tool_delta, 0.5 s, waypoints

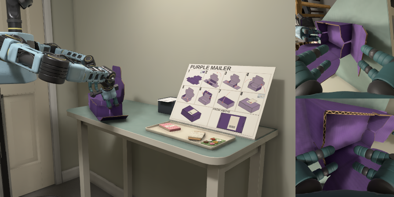R -200 261 1362, -4 72 69, -45 -63 63, 31, tips 18 -25 110, 19 23 109, -19 23 109, -19 -22 108. L -317 212 1587, 28 67 -69, -24 74 63, 59, tips 19 38 119, 19 -38 119, -19 -38 119, -19 37 119. Base. Camera 1126, 0 17 98, 100 0 0

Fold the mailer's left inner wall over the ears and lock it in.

R502498504499500501501t501500500i500500500m500500501r500494504 L468578497500498503505t500502504i500497504m500497504r500503504 B500500500
